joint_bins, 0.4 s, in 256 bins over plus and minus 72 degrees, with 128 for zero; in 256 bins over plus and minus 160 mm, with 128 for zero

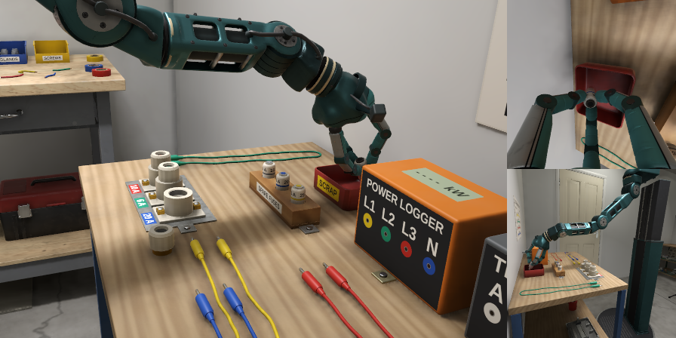R joints -17 41 43 -41 -31 -119, 722 152 65, 39 10 -91, -90 26 -36, 16, tips 0 -18 151, 13 8 152, -13 8 152. Torso joints 760. Base. Camera 405 -589 347, 17 92 -36, 98 -17 3

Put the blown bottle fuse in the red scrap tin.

128 129 126 126 129 130 2 128 128 128 128 128 128 128 128 128 128 128 128 128
